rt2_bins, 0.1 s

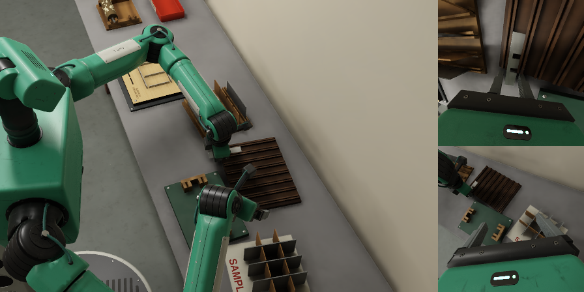R 564 -103 227, 40 49 -77, 78 -63 0, 110. L 534 252 21, -4 32 -95, 11 -94 -32, 33. Base. Camera 380 -934 1399, 9 66 -75, 99 -13 1

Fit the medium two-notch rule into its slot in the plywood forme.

0 128 128 128 128 128 128 0 128 128 128 128 128 128 189 128 128 128
